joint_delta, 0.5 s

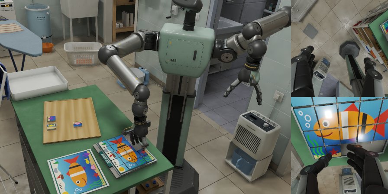R joints 94 26 -111 87 -71 10 -73, 544 -138 64, -10 5 -99, -72 -70 3, 39, tips 0 -29 145, 23 27 147, 0 27 147, -23 28 147. L joints -20 139 37 114 -75 43 -126, 454 306 381, 0 0 -100, 0 -100 0, 126, tips 0 76 145, 23 -74 147, 0 -74 147, -23 -74 147. Torso joints 821. Base. Camera 1637 47 1003, -85 -14 -51, -20 98 7

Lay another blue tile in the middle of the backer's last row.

R538707473655514447485501t500500500i500500500m500501500r500500500 L501501500497498502497500 T498 B500500500
